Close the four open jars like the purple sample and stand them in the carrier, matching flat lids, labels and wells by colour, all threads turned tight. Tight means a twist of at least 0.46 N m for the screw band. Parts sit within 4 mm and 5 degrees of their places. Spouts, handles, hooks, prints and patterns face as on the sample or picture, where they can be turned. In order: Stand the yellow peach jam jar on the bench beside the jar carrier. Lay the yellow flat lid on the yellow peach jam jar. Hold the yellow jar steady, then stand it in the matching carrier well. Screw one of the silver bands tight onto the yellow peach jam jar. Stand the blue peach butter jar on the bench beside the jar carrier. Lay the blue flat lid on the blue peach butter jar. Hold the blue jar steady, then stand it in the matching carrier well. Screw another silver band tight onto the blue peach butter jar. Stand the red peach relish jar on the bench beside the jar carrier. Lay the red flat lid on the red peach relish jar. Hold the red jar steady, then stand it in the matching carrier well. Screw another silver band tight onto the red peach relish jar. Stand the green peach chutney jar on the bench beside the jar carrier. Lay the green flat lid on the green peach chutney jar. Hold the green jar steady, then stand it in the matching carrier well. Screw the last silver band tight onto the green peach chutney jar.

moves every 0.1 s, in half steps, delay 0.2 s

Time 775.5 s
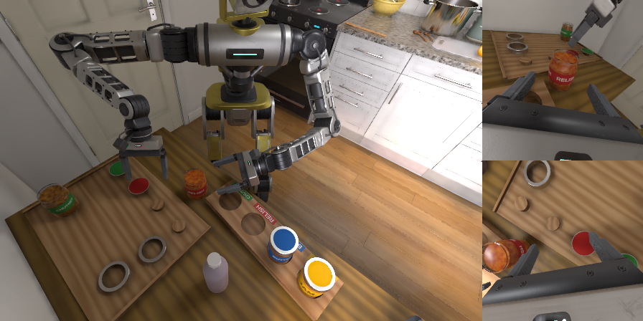C550 R434650354503591459400500494098e380584421 L488652360405526482481500598101e591647420

R467528508502500501500
R485512504
hold
R500500500
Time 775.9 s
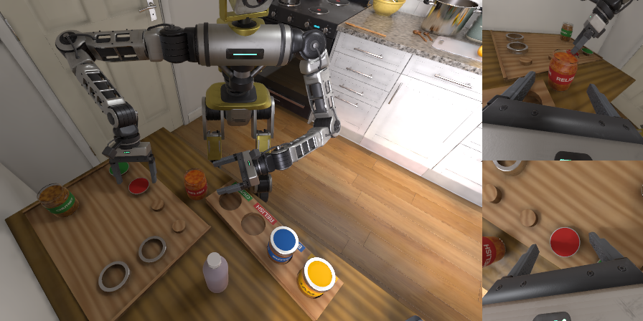C550 R424659357503592462400500493098e378586430 L488652360405526482481500598101e591647420

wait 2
R501512498
R501522498
R500528500
R500526500
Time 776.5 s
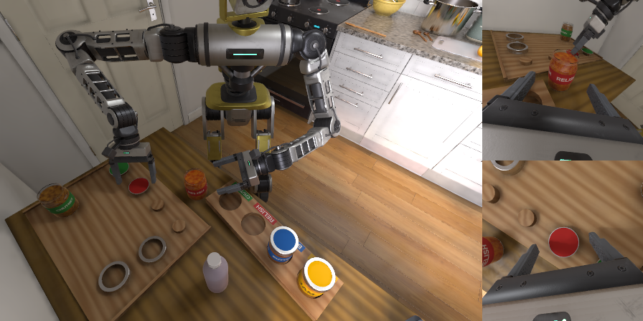C550 R424660357503592461400500493098e378586430 L488652360405526482481500598101e591647420

R500518500
R500510500
hold
hold
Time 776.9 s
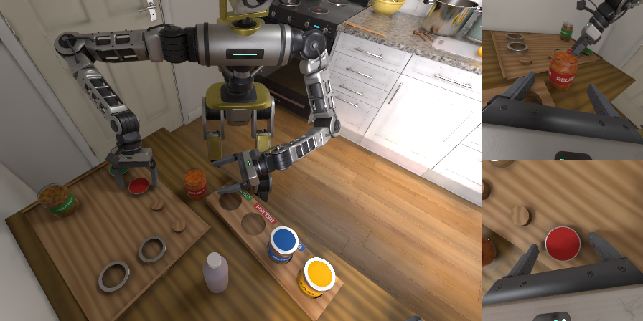C550 R424665357502592462400500493098e379586428 L488653359405526482481500598101e591647420

R500500500500500500465
hold
hold
hold
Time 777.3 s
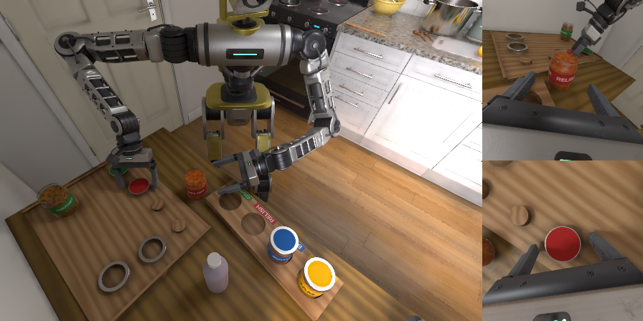C550 R424666357503592461400500493089e379586428 L488652360405526482481500598101e591647420

hold
hold
R500486500
R503468499
R512444499500498500500
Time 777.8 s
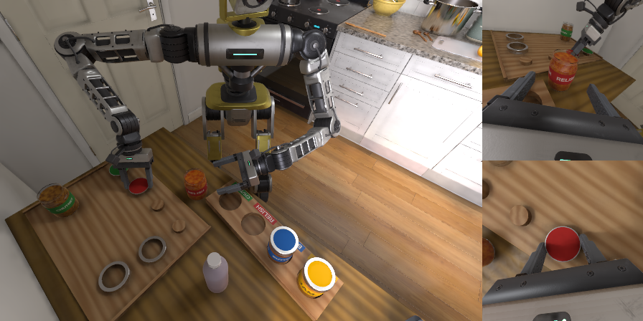C550 R424666357503592462400500493065e379586428 L488653360405526482481500598101e591647420

R525428499500496500500
R552426499500494500500
R576436500502492501500
R592452499502490501500e520476423 Le501500498
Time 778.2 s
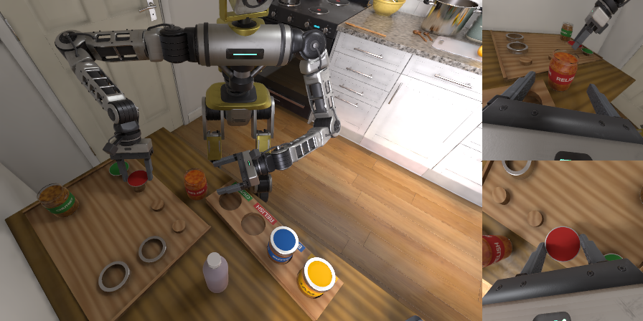C550 R428653357503592461400500491065e378586430 L488652360405526482481500598101e591647420

R599464498500490500500e529468410
R604476498500490500500e540468401
R606490499501490498500e552472399
R601502499501490498500
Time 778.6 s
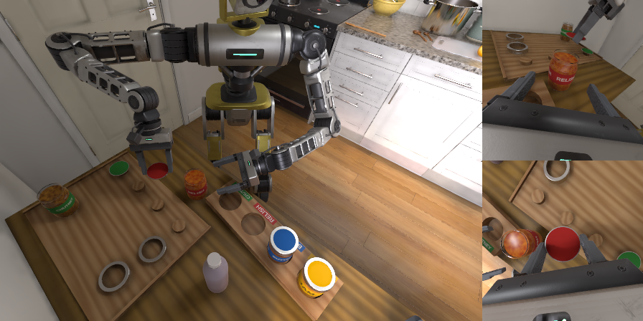C550 R448643356506592462401499484065e382581415 L488652360405526482481500598101e591647419

R592508499500490500500
R567508500498492499500
R541506498
R518504500
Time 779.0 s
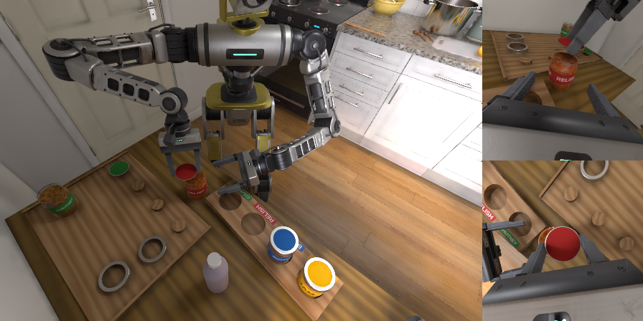C550 R469643356508592463403499477065e394577394 L488653359405526482481500598101e591647419

hold
hold
R500500500
hold
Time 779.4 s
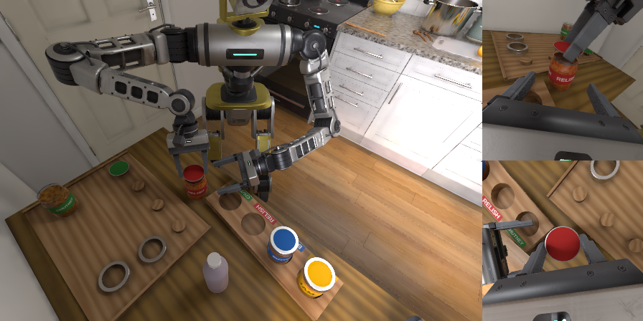C550 R472644356509592462403500477065e398577389 L488652360405526482481500598101e591647419

hold
R500508500
R500514500
R500518500
R500518500
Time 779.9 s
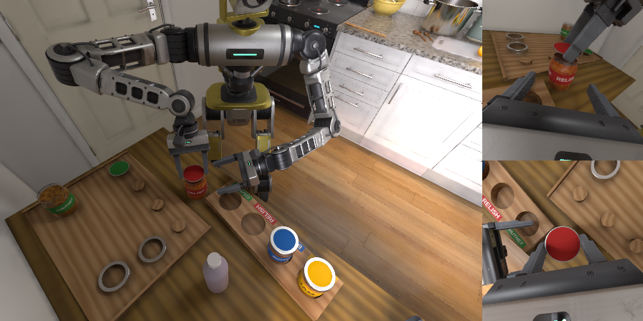C550 R472645356509592462403500476065e398577389 L488652360405526482481500598101e591647419

R500512500
R499508502
hold
R500500500500498500533
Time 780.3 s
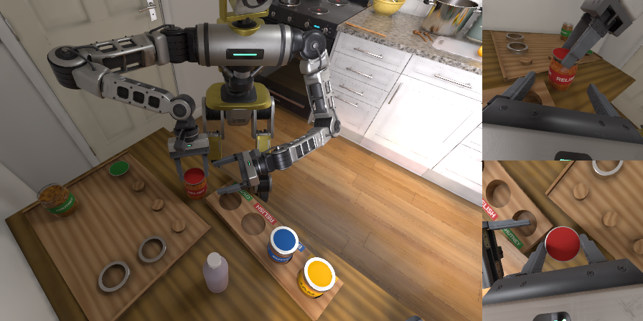C550 R472648356509592462403500476065e399579389 L488652360405526482481500598101e591647419

hold
hold
hold
hold
